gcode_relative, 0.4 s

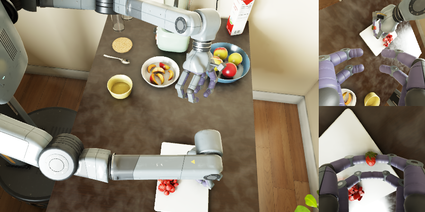R 824 -203 13, 4 -3 -100, 82 -57 5, 18, tips 22 -21 155, 22 17 156, -22 8 152, -22 -8 152. L 771 2 224, 4 -52 -85, -59 -70 40, 40, tips 22 30 156, 22 -29 156, -22 -29 156, -22 29 156. Camera 688 -554 1068, -4 51 -86, 99 12 2

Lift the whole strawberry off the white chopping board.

T1 G91 G1 X-1.2 Y1.1 Z18.5 A0.6 B-0.4 C0.0 S3.2
T1 M100 (thumb) 0.0 -3.0 1.9
T1 M100 (index) 0.0 4.8 3.0
T1 M100 (middle) 0.0 5.0 3.7
T1 M100 (ring) 0.0 -4.0 4.5
